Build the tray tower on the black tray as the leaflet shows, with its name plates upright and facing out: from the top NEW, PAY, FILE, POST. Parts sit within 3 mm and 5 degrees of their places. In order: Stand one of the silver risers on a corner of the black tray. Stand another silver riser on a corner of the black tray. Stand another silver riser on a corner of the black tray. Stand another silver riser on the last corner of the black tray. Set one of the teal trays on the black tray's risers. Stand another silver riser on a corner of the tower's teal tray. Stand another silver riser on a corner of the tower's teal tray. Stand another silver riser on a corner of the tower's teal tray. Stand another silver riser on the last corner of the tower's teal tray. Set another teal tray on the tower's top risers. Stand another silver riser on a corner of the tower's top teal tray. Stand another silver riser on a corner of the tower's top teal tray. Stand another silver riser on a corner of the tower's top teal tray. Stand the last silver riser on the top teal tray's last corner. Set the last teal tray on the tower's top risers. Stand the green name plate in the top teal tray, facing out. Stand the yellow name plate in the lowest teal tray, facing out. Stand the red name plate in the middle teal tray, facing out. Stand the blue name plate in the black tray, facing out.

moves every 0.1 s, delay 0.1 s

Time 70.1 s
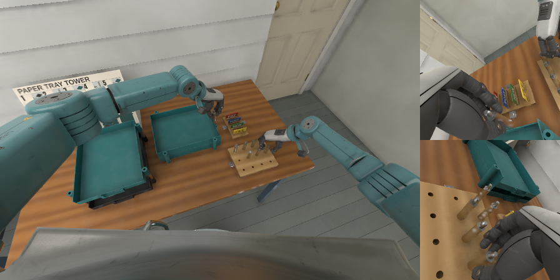C556 R563663350501600500413501550021t515529625i524565626m506565626e592585277 L501624367500600500423501436008t515466624i524443625m506445625e426562307

Rt500505500i500494500m500495500
Rt500505500i500494500m500495500
Rt500505500i500494500m500494500
Rt500505500i500493500m500494500
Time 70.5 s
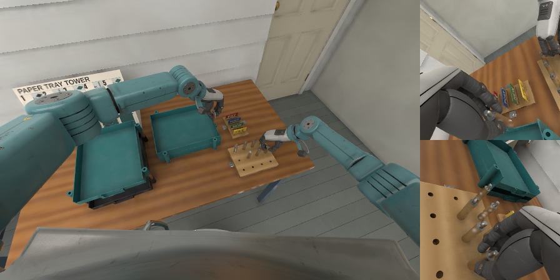C556 R563663350501600500413501550010t515534625i524558626m506560626e592585277 L501624367500600500423501436008t515466624i524443625m506445625e426562307

Rt500500499i499493499m500499499
Rt500504499i499498499m500498499
Ri499500499
R499494500m500498499
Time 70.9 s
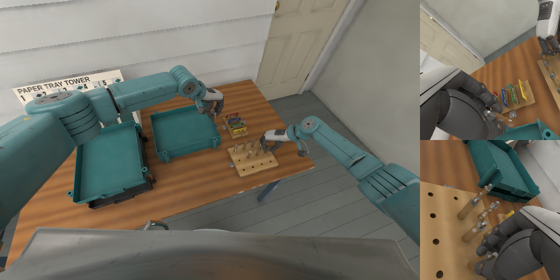C556 R563663350501600500413501550008t515534625i524555626m506558626e592585277 L501624367500600500423500436008t515466624i524443625m506445625e426562307

R499482500t501505499e514492498
R500468500
R501455500
R501451502500502501500
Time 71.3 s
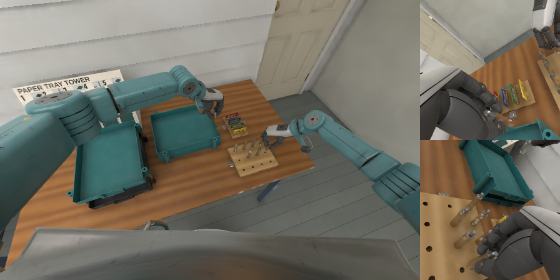C556 R563653351501600500413501550007t515535625i524556626m507559626e597582276 L501624367500600500423501436008t515466624i524443625m506445625e426562307

R501452506500505501500
R501459509499509500500
R502466512499513500500
R502473512500515501500
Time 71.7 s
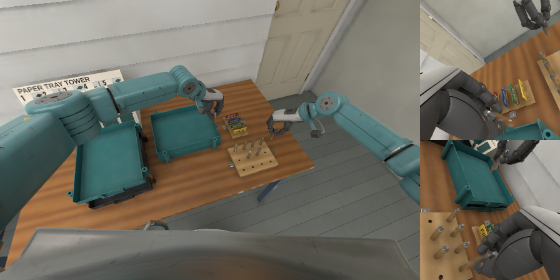C556 R563632354501600499421501561007t515535625i524556626m507559626e606574275 L501624367500600500423501436008t515466624i524443625m506445625e426562307

R502477512501514501500
R502483509500511500500
R501488507500508500500
R500493504500505500500
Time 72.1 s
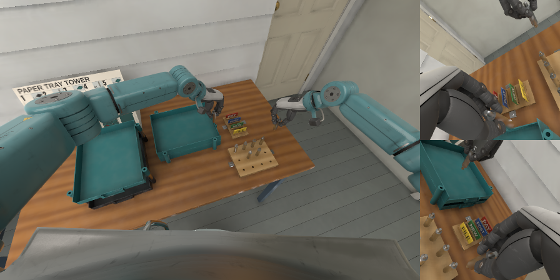C556 R564625358500600500431500573007t515535625i524556626m507559626e607572275 L501623367500600500423501436008t515466624i524443625m506445625e426562308

R500497502
hold
hold
B500501500
Rt499504498 B501506504
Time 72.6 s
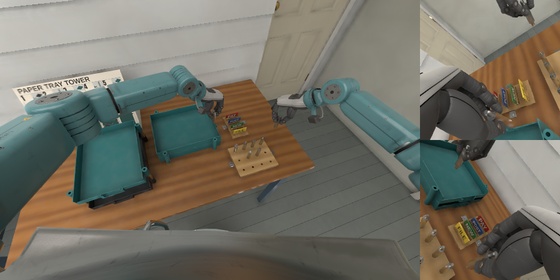C556 R564623359500600500434500575007t515535625i524556626m507559626e607572276 L501623367500600500423501436008t515466624i524443625m506445625e426562307

B502515512
B503526521
B504536529
B506545536
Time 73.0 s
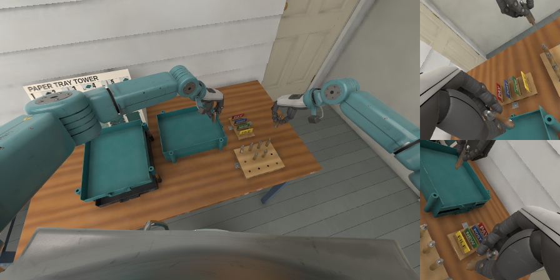C556 R564624359500600500434500575007t515535624i524556626m507559626e606572276 L500623367500600500423500436008t515466624i524443625m506445625e425562308

B506552542
B506558547
L499500499 B506562550
B507564551
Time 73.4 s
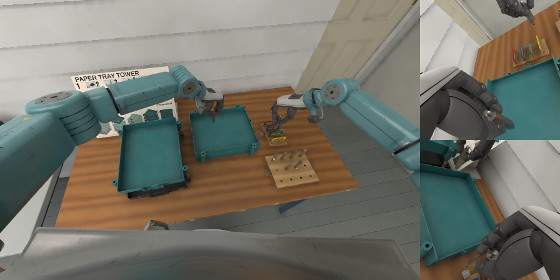C556 R564624359500600500434500575007t515535624i524556626m507559626e606572275 L500624367500600500423500436008t515466624i524443625m506445625e426562307

B507564551
B506562550
B506559548
B506554544
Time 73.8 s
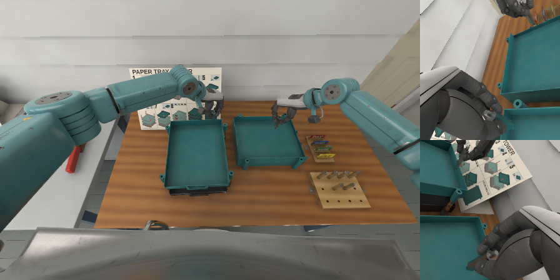C556 R564624359500600500434500575007t515535624i524556626m507559626e607572275 L501624367501600500423501436008t515466624i524443625m506445625e426562307

B505548539
B504539532
B504530524
B503520516
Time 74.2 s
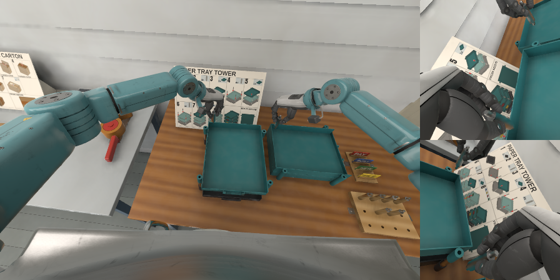C556 R564623359500600500434501575007t515535624i524556626m507559626e608572275 L501624367501600500423501436008t515466624i524443625m506445625e427562307

B501509508
hold
hold
hold
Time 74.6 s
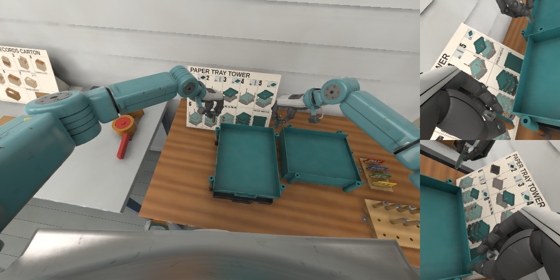C556 R564623359500600500434500575007t515535624i524556626m507559626e607572276 L501624367501600500423501436008t515466624i524443625m506445625e427562307

hold
hold
hold
hold
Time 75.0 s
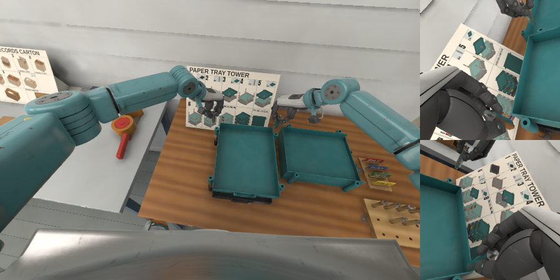C556 R564623359500600500434500575007t515535624i524556626m507559626e607572276 L501624367500600500423501436008t515466624i524443625m506445625e426562307

R507507498 L507507498
R512515496 L512514496
R510517496 L511516496
R505513498 L505513498
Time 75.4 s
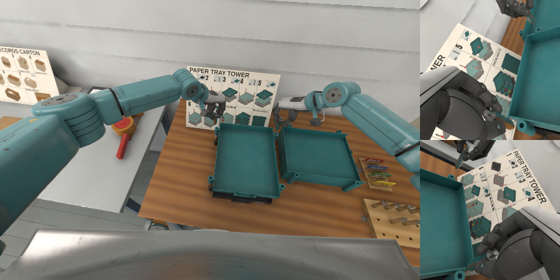C556 R567627358500600500433500575007t515535624i524556626m507559626e608573274 L503627366500600500423500436008t515466624i524443625m506445625e429564307

R501507499
L499502500
hold
hold
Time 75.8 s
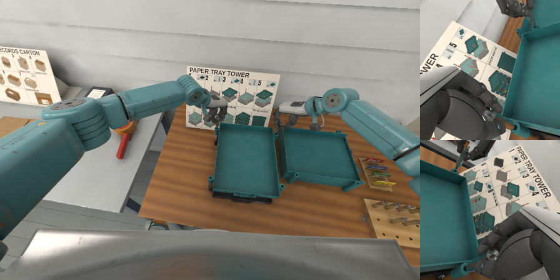C556 R568630357500600500434500575007t515535624i524556626m507559626e607574273 L504630365500600500423500436008t515466624i524443625m506445625e431565307

hold
L500500500
hold
R500499501 L501500500
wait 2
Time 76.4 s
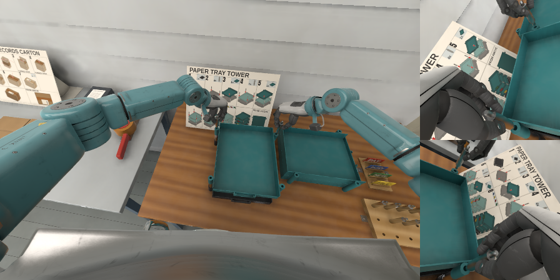C556 R568630357500600500434500575007t515535624i524556626m507559626e607574274 L505630365500600500423500436008t515466624i524443625m506445625e431566307

hold
R500502500 L500502500
R499504500 L500504501
R499505500 L500504501
R500505500 L500503500
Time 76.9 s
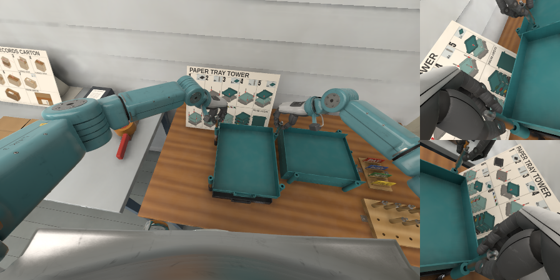C556 R568631357500600500434500575007t515535624i524556626m507559626e607574274 L505631366500600500423500436008t515466624i524443625m506445625e431566306

R500505499 L500505499
R500506499t501503499 L500506500
R501507499 L500507500
R501507499 L499506500
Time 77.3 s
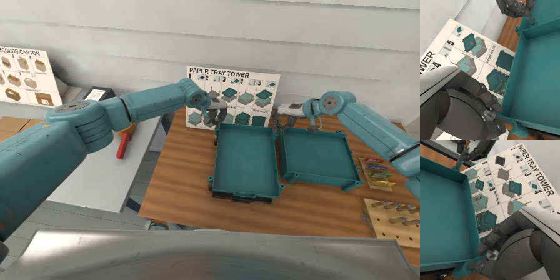C556 R568633357500600500434500575008t515535624i524556626m507559626e606575274 L505633366500600500423501436008t515466624i524443625m506445625e432567306

L499504500
hold
R500500500
hold
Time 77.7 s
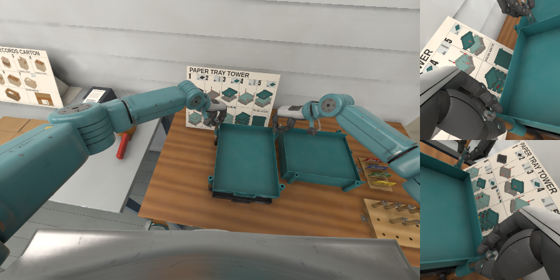C556 R568635357500600500434500575008t515534624i524556626m507559625e606576273 L504635366500600500423500436008t515466624i524443625m506445625e432568306

Rt500503500 Lt500498500
Rt500501500i500499500m500499500 Lt500499500i500501500m500501500
Rt500499500i500501500m500501500 Lt500501500i500499500m500499500
Ri500502500m500502500 Li500498500m500498500
Rt500498500i500503500m500502500 Lt500502500i500498500m500497500
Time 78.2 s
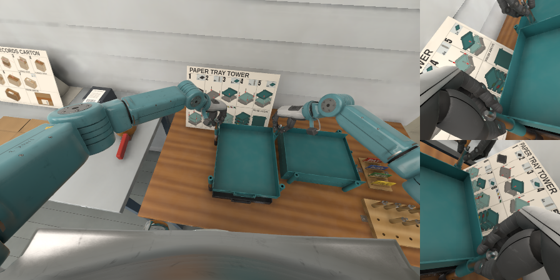C556 R568635357500600500434500575009t515534625i524556626m507559626e606576273 L504635366500600500423501436009t515467625i524442626m506445626e432568306

Rt500497500i500503500m500503500 Lt500503500i500497500m500497500
Rt500494500i500507500m500505500 Lt500506500i500494500m500493500
Rt500492500i500511500m500508500 Lt500508500i500491500m500488500
Rt500494500 Lt500505500m500490500
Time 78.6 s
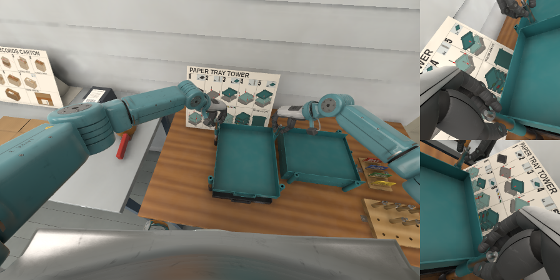C556 R568635357500600500434500575016t515530625i524561626m507563625e606576273 L504635366500600500423501436017t515471625i524438626m506440625e432568306

hold
Ri500501500
hold
R500498500 L500498500
R500489500 L500489500
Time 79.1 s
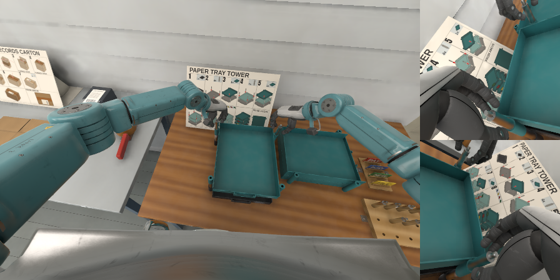C556 R568635357500600500434500575030t515524624i524569626m507569626e606576273 L504635366500600500423501436030t515476625i524431626m506431625e432568306

R500478500 L500479500
R501472499 L501472499
R502471499 L502470498500499500500
R503476499500499500500 L502476498499498500500
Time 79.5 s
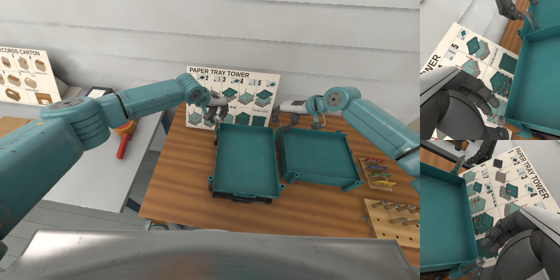C556 R568627357500600500434500575030t515524625i524569626m507569626e608573273 L504627366500600501423501436030t515476625i524431626m506430625e430565307

R502484498500498500500 L503484498499498500500e497489504
R501492499 L502493498e499493503
R501497500
L499500500
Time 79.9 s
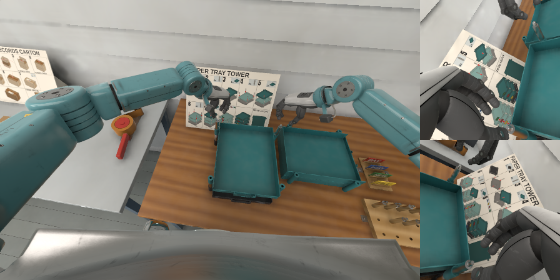C556 R569619356500600500432500574030t515524625i524569626m507569626e610570273 L505619365500600500425500434030t515476625i524431626m506430625e428560308

hold
B500499500
B499495497
B498487491
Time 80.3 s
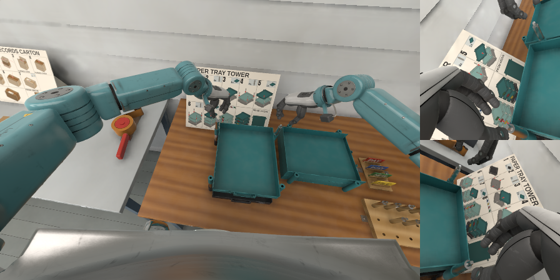C556 R569619356500600500432500574030t515524625i524569626m507569626e611570273 L505619365500600500425500434030t515476625i524431626m506430625e428560308

B496477485
B494468479
B492460473
B490453469
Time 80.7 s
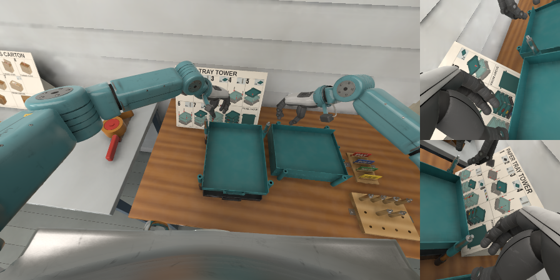C556 R569619356500600500432500574030t515524625i524569626m507569626e611570273 L505619365501600500425500434030t515476625i524431626m506430625e428560308

B489447465
B488442461
B488438459
B487436458
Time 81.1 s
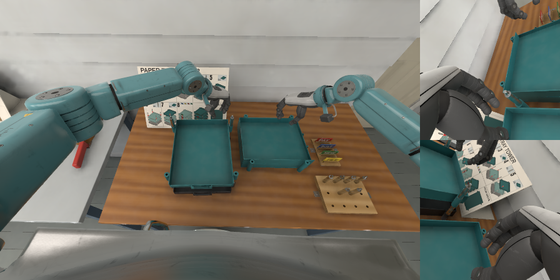C556 R569619356500600500432500574030t515524625i524569626m507569626e611570273 L505619365500600500425500434030t515476625i524431626m506430625e428560308

B486435457
B486436456
B487437457
B487440460
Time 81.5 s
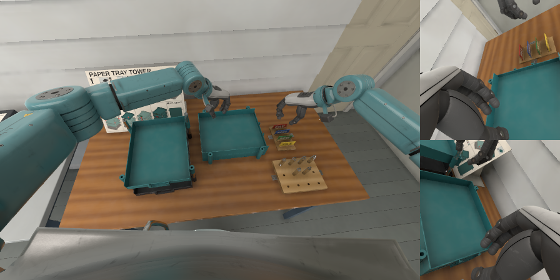C556 R569619356500600500432500574030t515524625i524569626m507569626e610570273 L505619365500600500425500434030t515476625i524431626m506430625e428560308

B488444463
B490450466
B492456471
B493464476
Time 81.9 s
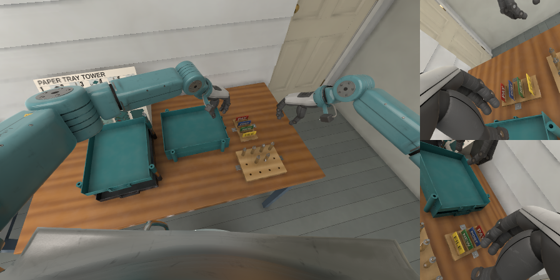C556 R569619356500600500432500574030t515524625i524569626m507569626e610570273 L505619365500600500425500434030t515476625i524431626m506430625e427560309

B495472481
B496481487
B498490493
hold
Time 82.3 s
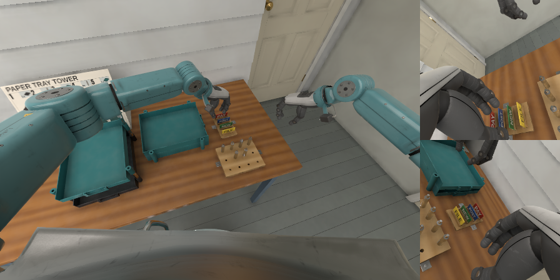C556 R569619356500600500432500574030t515524625i524569626m507569626e610570273 L505619365500600500425500434030t515476625i524431626m506430625e427560309

hold
hold
hold
hold
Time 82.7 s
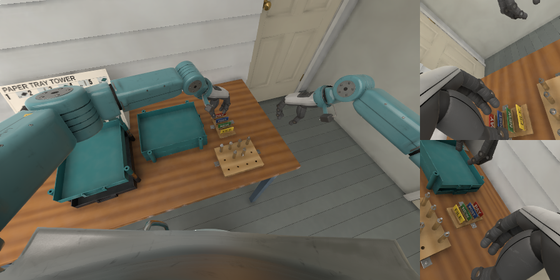C556 R569619356500600500432500574030t515524625i524569626m507569626e611570273 L505619365500600500425500434030t515476625i524431626m506430625e428560308

R508508495500496500500 L506507494500496500500
R516516489500492500500 L512515487500492500500
R525525484500488500500 L519522480500489500500
R530530480500486500500 L524526476500486500500
